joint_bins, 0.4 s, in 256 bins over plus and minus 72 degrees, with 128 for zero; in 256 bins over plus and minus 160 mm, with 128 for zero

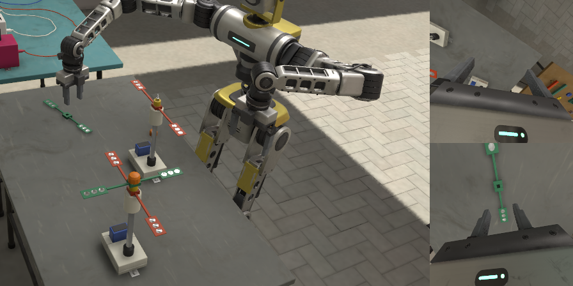R joints 89 60 -111 76 -85 69 98, 478 -421 99, -1 0 -100, -99 -11 1, 48. L joints 133 62 -123 109 -70 90 -139, 399 300 319, 0 0 -100, 0 100 0, 110. Torso joints 467. Base. Camera 1427 948 1177, -65 -48 -59, -67 72 15

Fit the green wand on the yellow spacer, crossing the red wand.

116 124 129 110 133 118 119 112 128 128 128 128 128 128 128 255 128 128 128 128
